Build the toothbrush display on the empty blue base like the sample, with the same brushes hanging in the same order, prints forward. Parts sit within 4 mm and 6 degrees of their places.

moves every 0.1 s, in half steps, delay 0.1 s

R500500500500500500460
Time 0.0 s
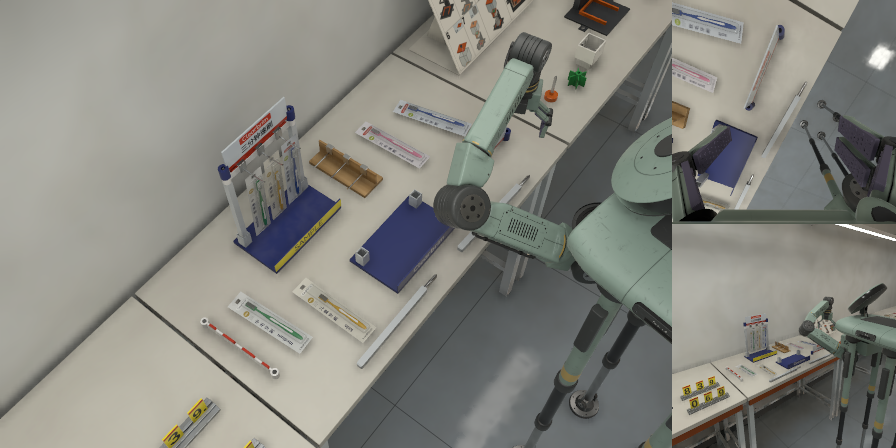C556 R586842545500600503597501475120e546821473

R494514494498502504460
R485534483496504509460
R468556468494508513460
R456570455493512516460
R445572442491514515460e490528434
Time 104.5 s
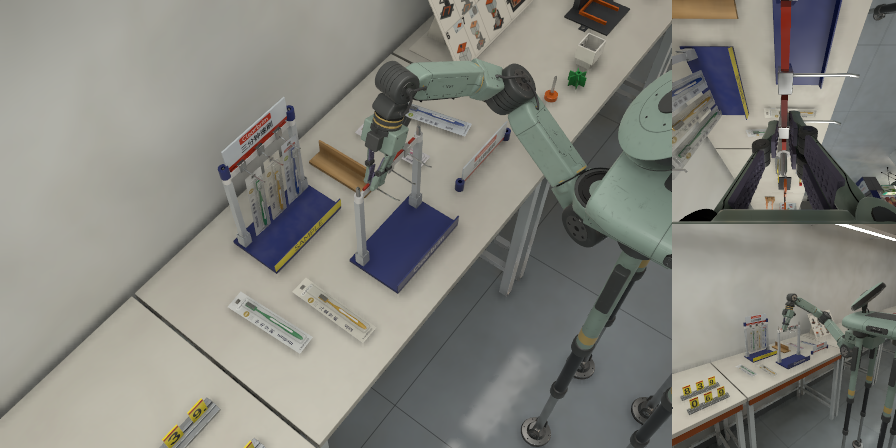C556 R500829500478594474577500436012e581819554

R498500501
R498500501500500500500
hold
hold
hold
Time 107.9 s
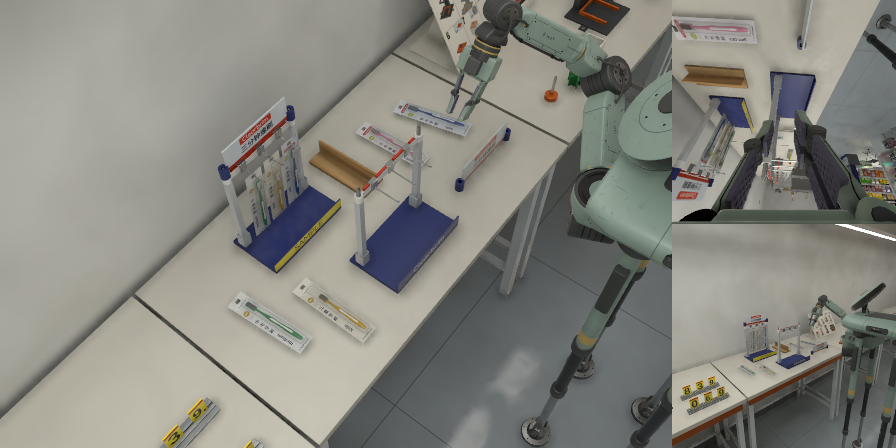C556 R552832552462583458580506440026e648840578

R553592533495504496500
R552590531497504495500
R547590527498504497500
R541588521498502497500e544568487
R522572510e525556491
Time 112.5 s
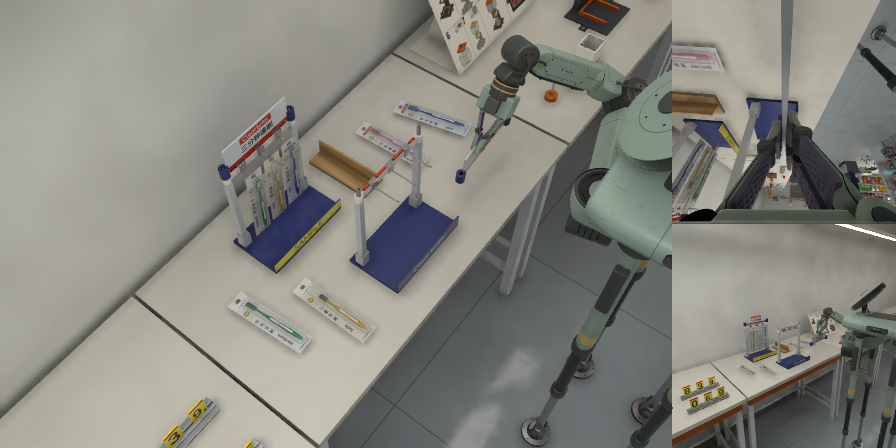C556 R566857544464584460580506441003e663857576

R480422430507492503500e456430501
R475420433507492503500e448428499
R473418437504494502500e448426492
R470416441503496501500e447424486
R466416446501496502500
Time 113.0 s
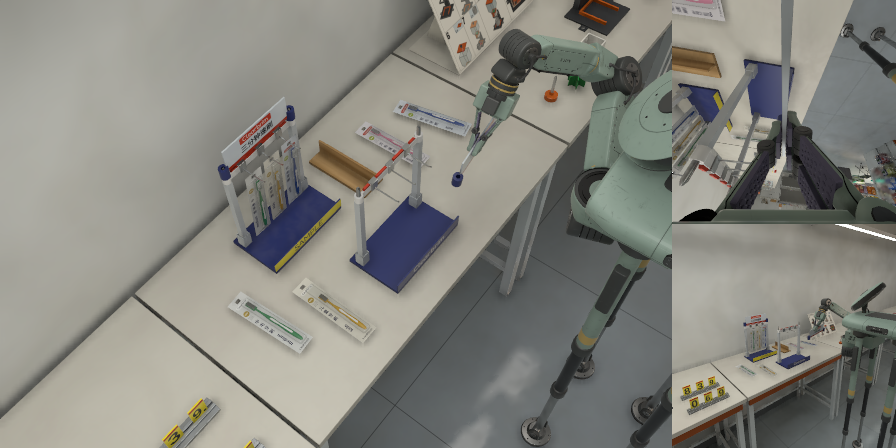C556 R560836526465586463584511446003e651837576

R460410450
R454414460498502501500
R446410470494506499500
R439414481492510498500e437442466
R429420488489510497500e417464476
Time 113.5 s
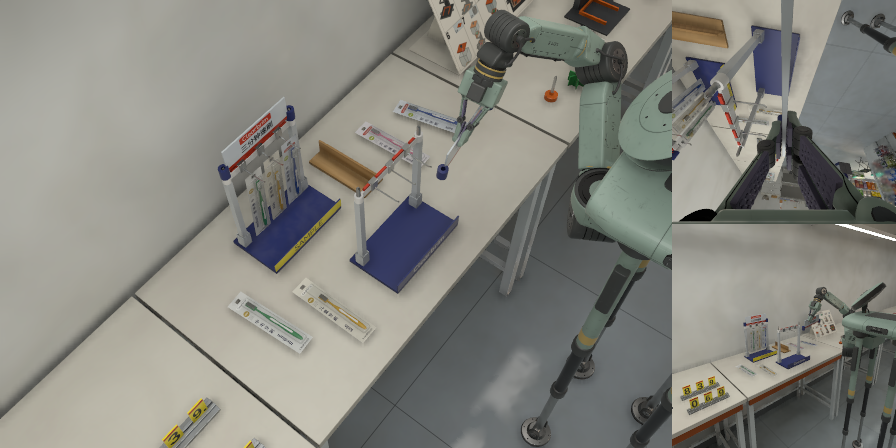C556 R547812515466586462583509445003e636816568

R419430491487512498500e389486484
R409444486489510497500e375500483
R403462480492510498500e377504475
R397476474493508500500e385506465
R395492471496506500500e398508460
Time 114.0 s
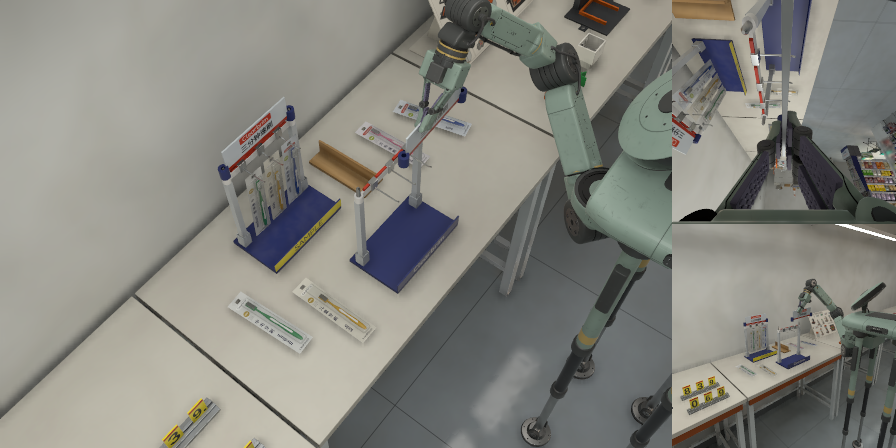C556 R525796511465583457578501438003e607811561

R397508467e411508459
R406520469498504501500
R439528481
R470532493
R490526499
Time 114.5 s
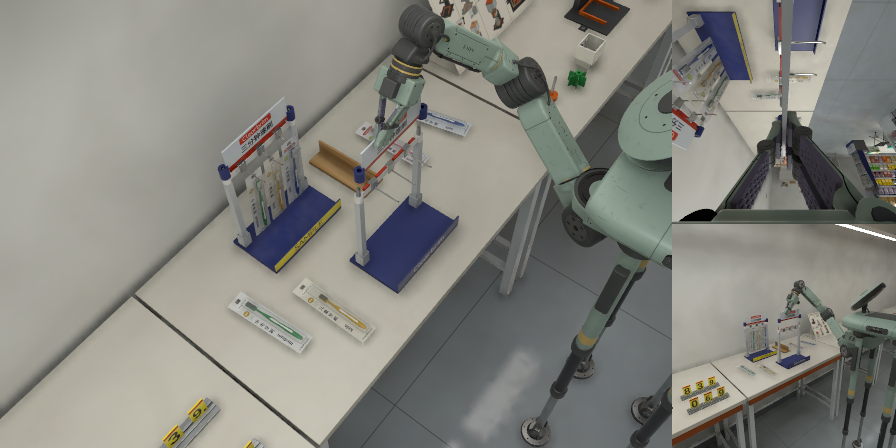C556 R503799503464582456577500436003e586812552

R497514502
R498506501
hold
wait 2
R501502502
R501508502500498500500
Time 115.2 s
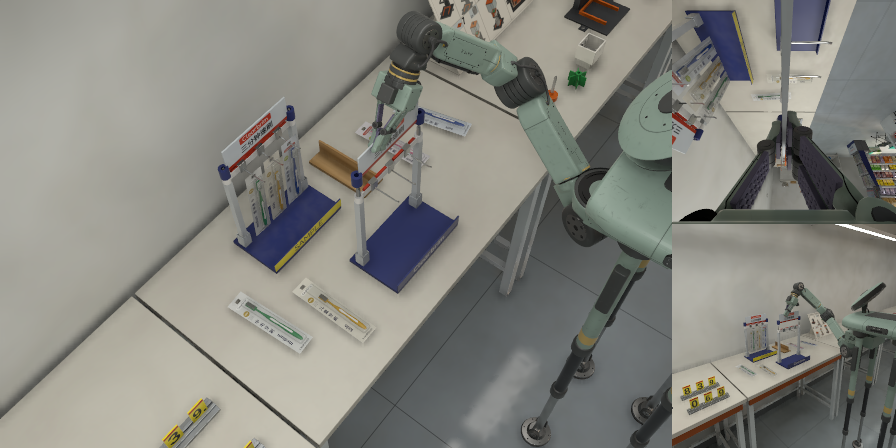C556 R502802503463582456577500436003e586814554

R501510502
R500512500499498498500
R500510500
R500510500
R500510500
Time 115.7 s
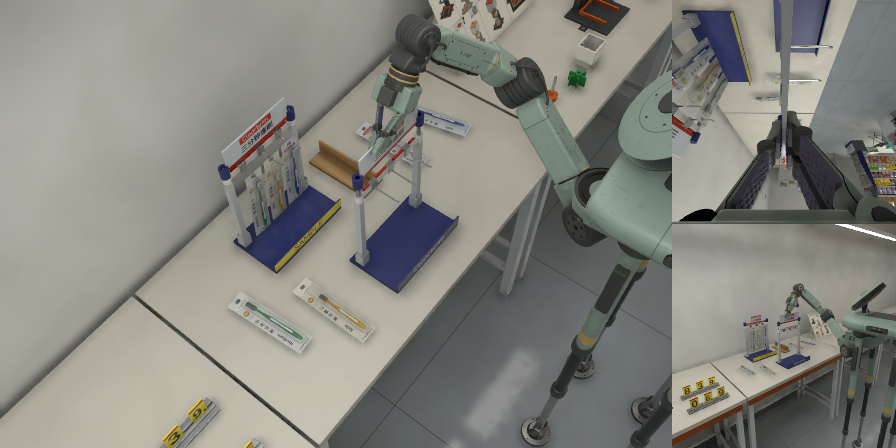C556 R503805504464582455578499437003e586816555

R500512500
R500512500
R499510503
R499508503
R498506504
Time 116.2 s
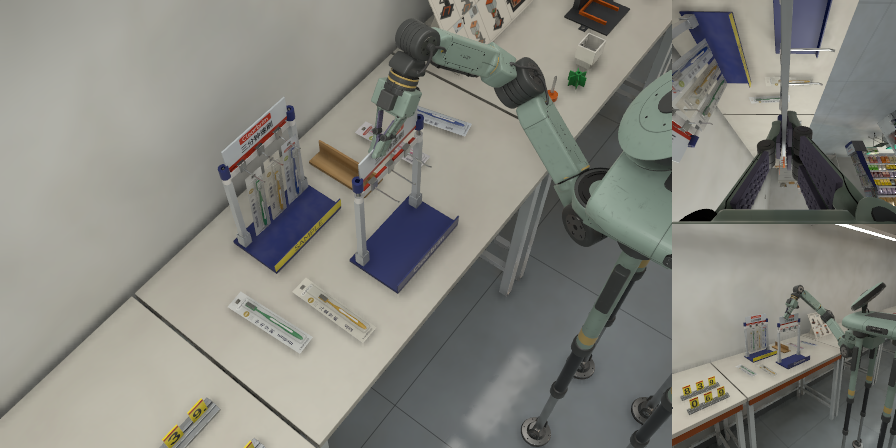C556 R503808504464582455578499437003e587818557

R496506505
R494506506
R495508503
R497508502
R498510501
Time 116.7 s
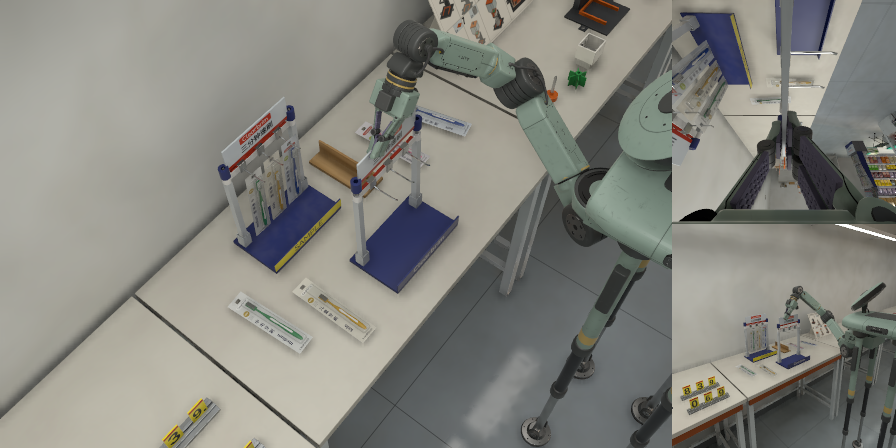C556 R502810505464582455578499437003e587819557

R501510502
R502510499498498501500
R505510497
R505510497
R505508497
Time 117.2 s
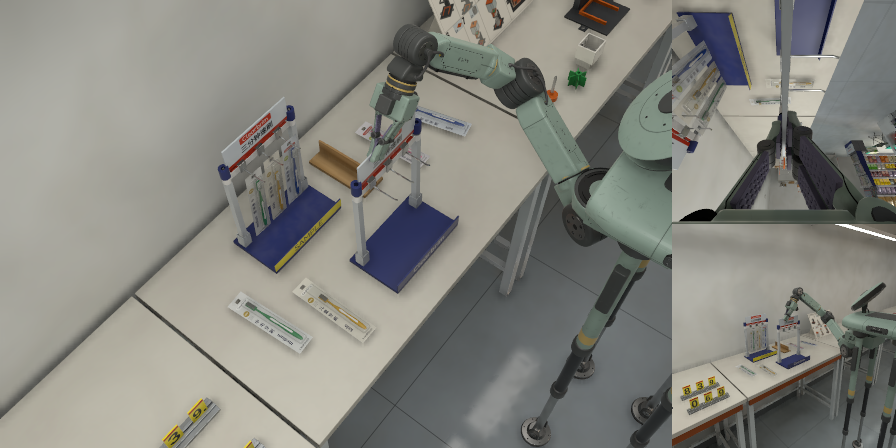C556 R502812505464582455578499437003e587820559

R502510496
R500508500
R498508501
Re495508503
R498500501
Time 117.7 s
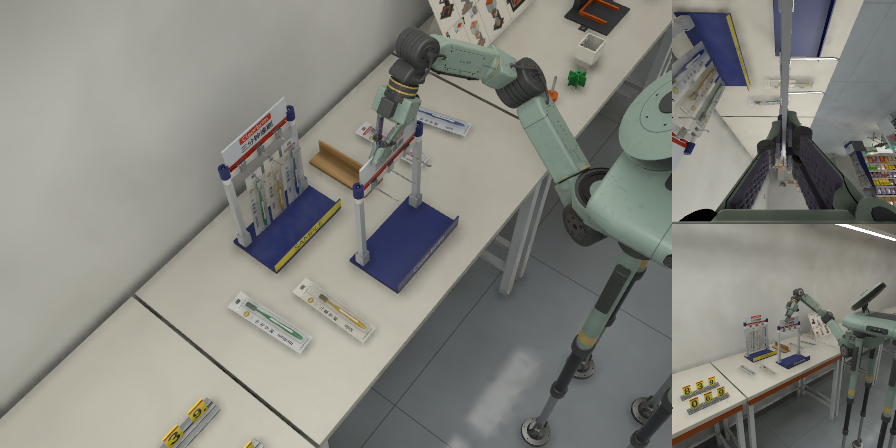C556 R503813504464582455578499437003e588821560

hold
hold
hold
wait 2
R500502500500500500512
hold
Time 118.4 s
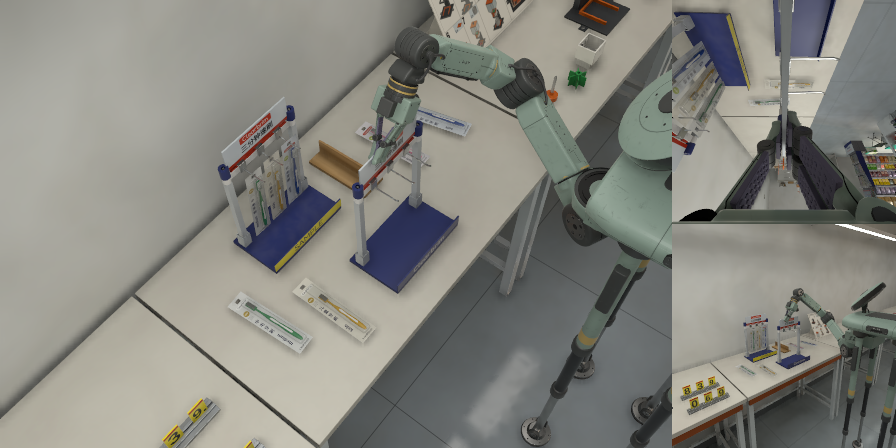C556 R502813504464582454578499437003e587822560

hold
hold
hold
hold
R501474502
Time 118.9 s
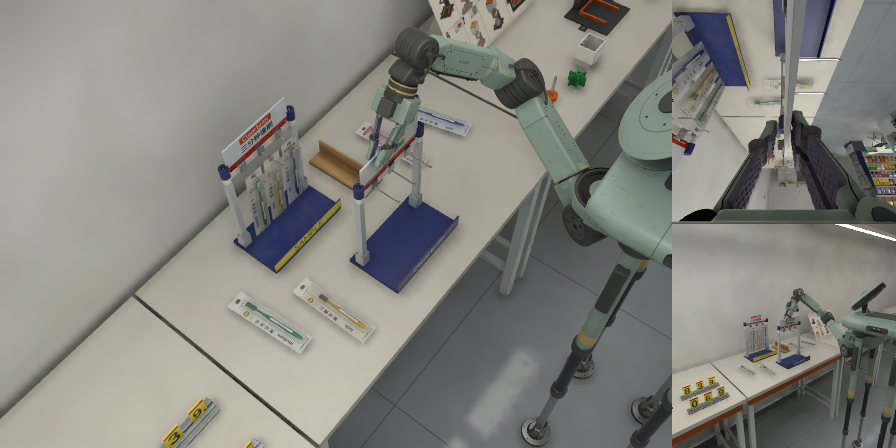C556 R502814504464582454578499437018e588822560

R508448505
R525432503504496502500
R548434501509490506500
R575462500512482509500
R596498499518474510522
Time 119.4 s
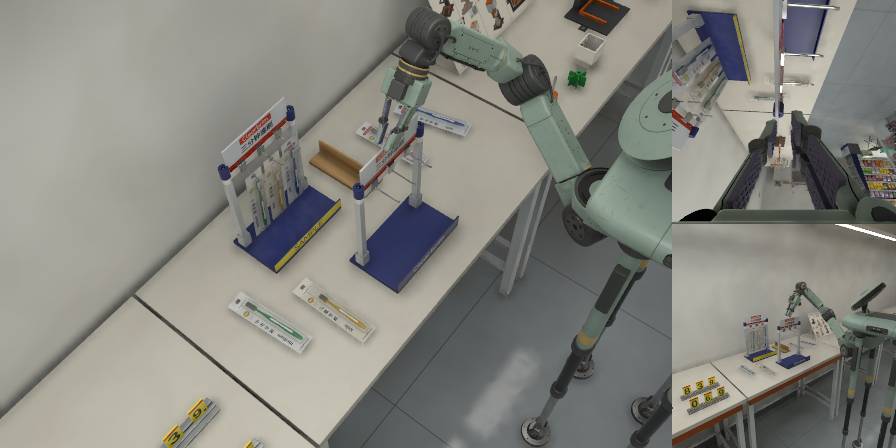C556 R508801505464582456580502440018e589815556

R602522512520468509500
R602534524519462507500
R589544541518460503500e533548546
R577552556517460501500e527550540
R565558568517460497500e541540536
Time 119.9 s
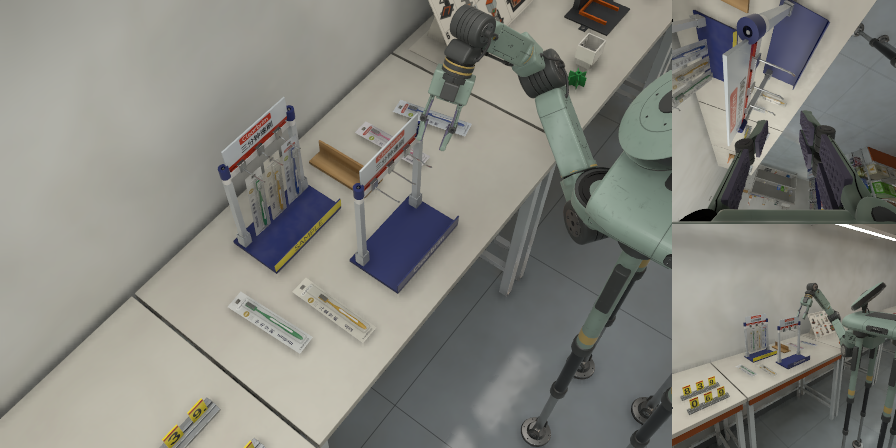C556 R535807511471587460594518471040e602821567

R556560576516460495500e554526530
R546562582514460492500e555522525
R534562582514464492500e548518517
R526562585514466492500e556502510
R521562588513468490500e564484501
